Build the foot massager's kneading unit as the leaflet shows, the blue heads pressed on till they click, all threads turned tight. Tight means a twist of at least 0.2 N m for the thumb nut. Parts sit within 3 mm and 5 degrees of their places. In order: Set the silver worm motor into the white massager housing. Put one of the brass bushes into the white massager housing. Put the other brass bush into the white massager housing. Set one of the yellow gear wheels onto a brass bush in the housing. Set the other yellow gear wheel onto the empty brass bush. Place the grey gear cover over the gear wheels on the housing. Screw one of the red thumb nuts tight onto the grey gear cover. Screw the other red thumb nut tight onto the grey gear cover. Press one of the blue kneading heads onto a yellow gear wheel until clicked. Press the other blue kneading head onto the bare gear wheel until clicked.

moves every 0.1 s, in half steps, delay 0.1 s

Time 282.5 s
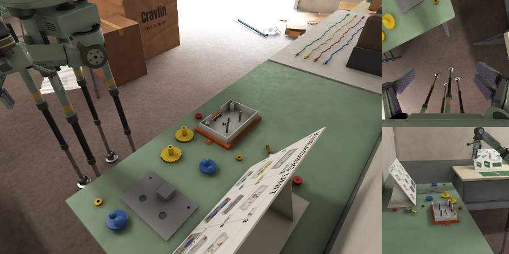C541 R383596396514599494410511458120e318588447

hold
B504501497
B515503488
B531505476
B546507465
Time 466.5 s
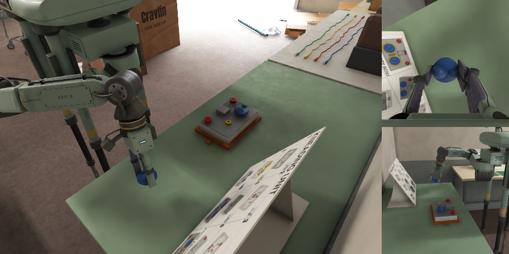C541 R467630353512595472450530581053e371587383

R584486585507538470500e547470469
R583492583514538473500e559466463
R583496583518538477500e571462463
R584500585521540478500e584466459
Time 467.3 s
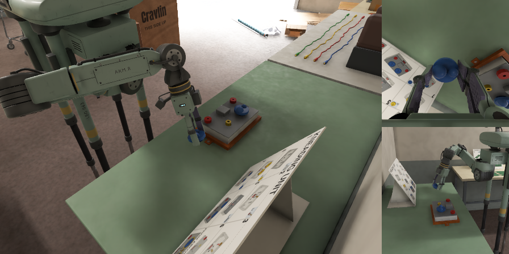C541 R501627388526594477513520597053e402577367

R580506586529542501500e643504471
R580508586528542507500e653510481
R577510582525542514500e653512494
R565518568520536519500
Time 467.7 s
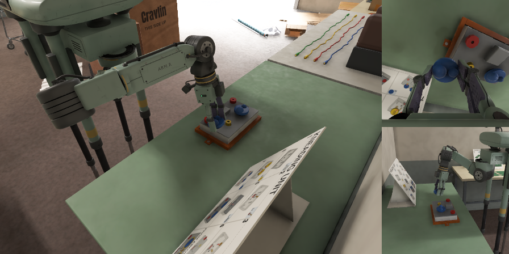C541 R515628403522597488538503593053e431577360

R548524553516528522500
R526524530512516520500
R511522514507506515500
R502514502503502508500
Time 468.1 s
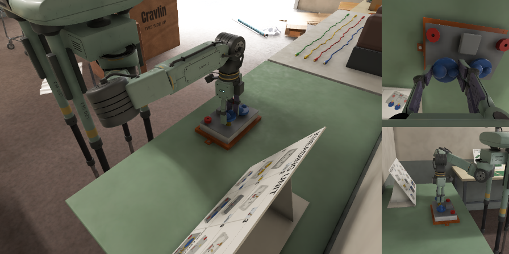C541 R527632416506600498558498581053e454578363

hold
R498500500500500500500
hold
hold
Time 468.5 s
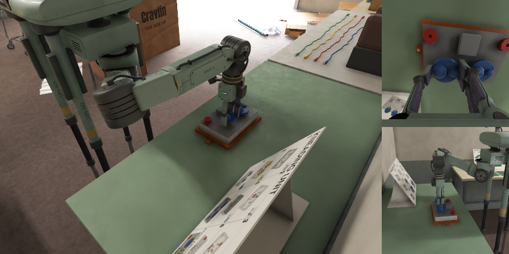C541 R528635417500600500560500580053e456579363

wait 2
R502500500
R502504502500502500500
R502508502
R502510500
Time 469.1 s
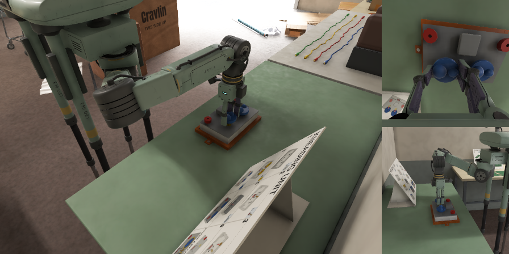C541 R528635417500600500560500580053e456579363

R500512500
R500512500
R500512500
R500514500
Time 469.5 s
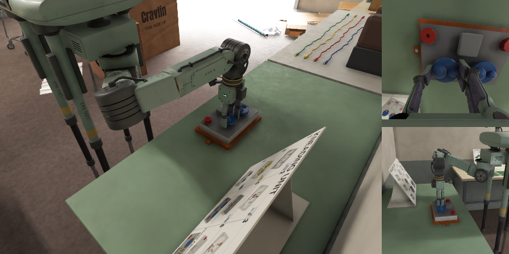C541 R528637417500600500560500580053e456580362

R500516500
R500520500
R500522500
R500526500
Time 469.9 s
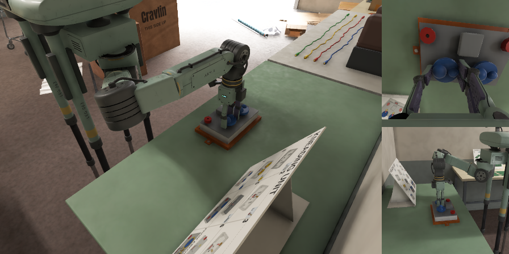C541 R528638417501600500560500580053e456581362

R500526500
R500530500e502506498
R502536500
R504502499500500500500
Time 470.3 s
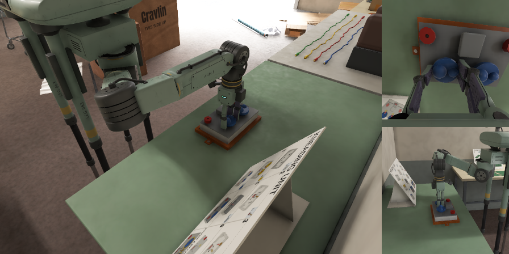C541 R528639417501600499560500580053e457581362

R502498500500500502500
hold
hold
hold
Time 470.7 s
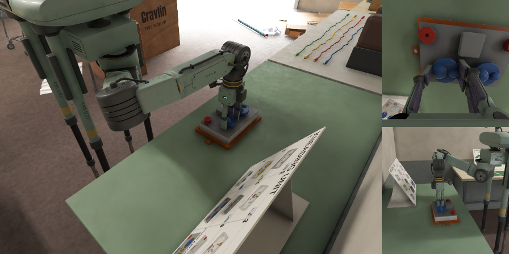C541 R528639417500600500560501580053e457581362

hold
R500498500500500500517
hold
hold
R500498500
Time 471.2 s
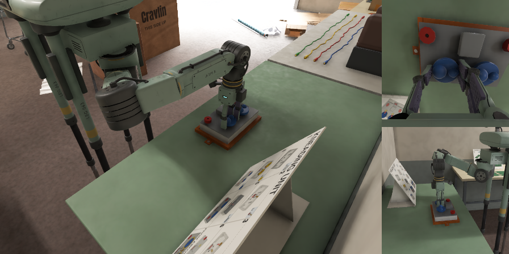C541 R528639417500600499560501580057e457581362

hold
hold
hold
R500490500
R500476500
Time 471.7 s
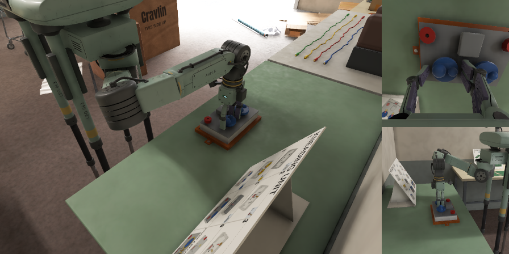C541 R528638417500600499560500580070e457580362

R500456500500500498500
R500442500499500496500
R500432500498500488500
R502428500494500479500
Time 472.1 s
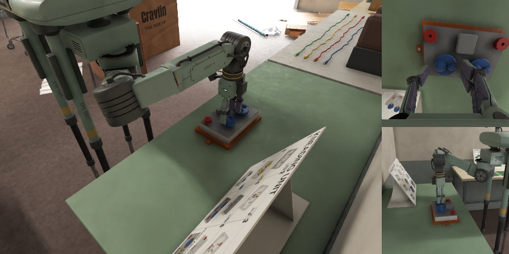C541 R528630417501600499560500580070e456578363

R502432500491500471500
R502440500491500469500e472502493
R504450497491500471500e478514490
R504458497494500475500
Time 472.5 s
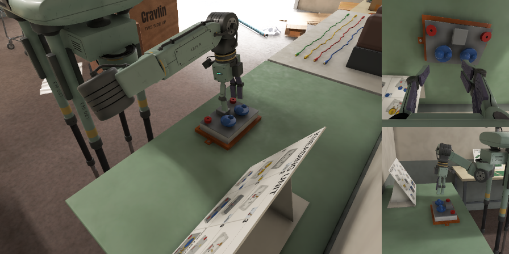C541 R529618417517598495560494580070e449574363

R502466500494500479500
R500476500495500485500
R502488500497500492500
R502496500
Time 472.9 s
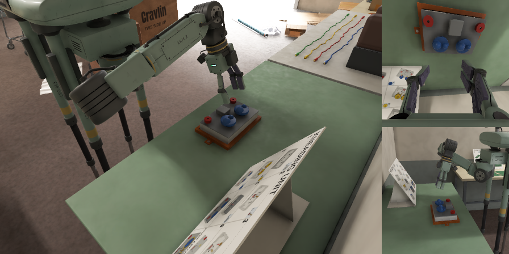C541 R529609417535593490558487581070e445575362

hold
R500500500
hold
hold
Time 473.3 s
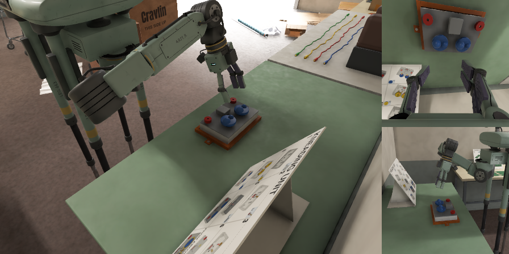C541 R529608417536593489558487581070e445575362

hold
hold
hold
hold
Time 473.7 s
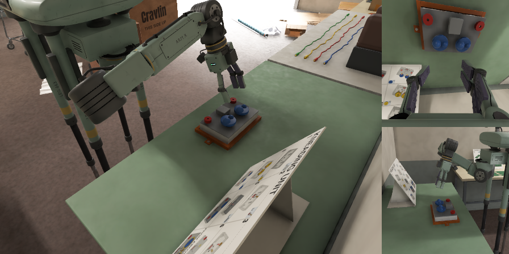C541 R529608417536593489558487581070e445575362

hold
hold
hold
hold
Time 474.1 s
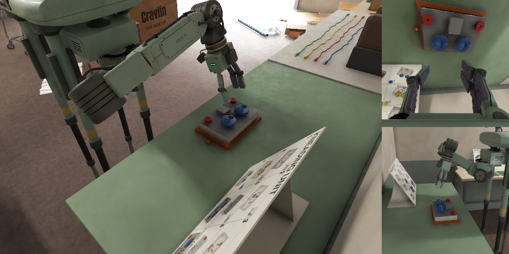C541 R529608417536593489558487581070e445575362

done
